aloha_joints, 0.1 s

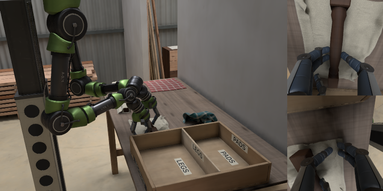R joints -24 -21 119 -17 -66 -151, 363 -127 24, -6 0 -100, -100 6 6, 11, tips 0 -15 146, 12 13 147, -12 13 147. L joints -40 -1 103 -25 -71 -141, 439 -21 38, -1 1 -100, 100 -3 -1, 25, tips 0 22 145, 12 -21 146, -12 -20 147. Torso joints 709. Base. Camera 96 -1283 685, 23 91 -35, 96 -26 -4
[-0.694, -0.009, 1.796, -0.429, -1.245, -2.456, 0.20, 0.000, 0.022, 0.145, 0.012, -0.021, 0.146, -0.012, -0.020, 0.147, -0.413, -0.365, 2.086, -0.304, -1.155, -2.632, 0.08, 0.000, -0.015, 0.146, 0.012, 0.013, 0.147, -0.012, 0.013, 0.147, 0.709, 0.000, 0.000, 0.000]

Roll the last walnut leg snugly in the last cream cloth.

[-0.694, -0.010, 1.798, -0.430, -1.246, -2.456, 0.08, 0.000, 0.008, 0.140, 0.012, -0.009, 0.143, -0.012, -0.007, 0.142, -0.414, -0.372, 2.083, -0.306, -1.146, -2.628, 0.09, 0.000, -0.015, 0.146, 0.012, 0.014, 0.147, -0.012, 0.013, 0.147, 0.709, 0.000, 0.000, 0.000]
